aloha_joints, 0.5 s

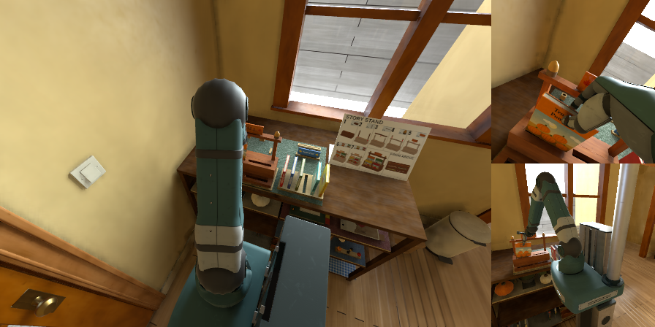R joints 73 25 118 -16 23, 259 -556 241, 31 -22 -92, -2 -97 23, 2, tips 16 35 124, 16 58 126, 7 45 63. Torso joints 736. Base. Head -70 47. Camera -32 98 843, 23 -64 -73, -94 -34 0
[1.272, 0.439, 2.065, -0.286, 0.395, 0.02, 0.016, 0.035, 0.124, 0.016, 0.058, 0.126, 0.007, 0.045, 0.063, 0.736, 0.000, 0.000, 0.000, -1.220, 0.820]

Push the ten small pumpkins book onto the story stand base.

[1.262, 0.490, 1.978, -0.176, 0.363, 0.00, 0.016, 0.048, 0.119, 0.018, 0.045, 0.121, 0.007, 0.045, 0.063, 0.736, 0.000, 0.000, 0.000, -1.220, 0.820]
